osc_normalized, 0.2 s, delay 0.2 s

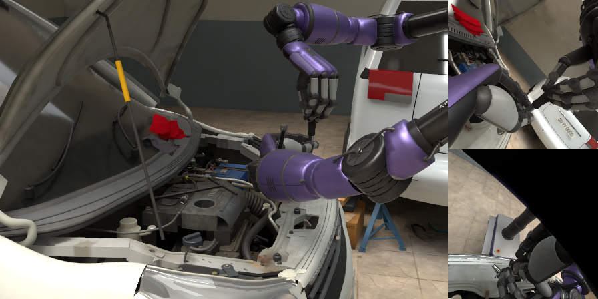R 607 -350 316, 4 4 -100, -91 42 -2, 16, tips 27 58 217, 37 98 219, 7 103 219, -22 96 213, -48 100 192. L 621 -334 217, -67 -74 -6, -74 67 -2, 9, tips 27 -62 217, 37 -97 219, 7 -97 219, -22 -96 213, -48 -97 192. Camera 442 1545 726, 23 -93 -27, -97 -24 1

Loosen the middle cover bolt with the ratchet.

[0.000, 0.000, 0.000, 0.000, 0.000, 0.000, 0.65, 0.001, -0.041, -0.004, 0.000, 0.054, 0.000, 0.000, 0.037, 0.000, 0.000, 0.043, -0.003, 0.000, 0.056, 0.000, 0.000, 0.000, 0.000, 0.000, 0.000, 0.000, 1.00, 0.000, 0.000, 0.000, 0.000, 0.000, 0.000, 0.000, 0.000, 0.000, 0.000, 0.000, 0.000, 0.000, 0.000, 0.000]
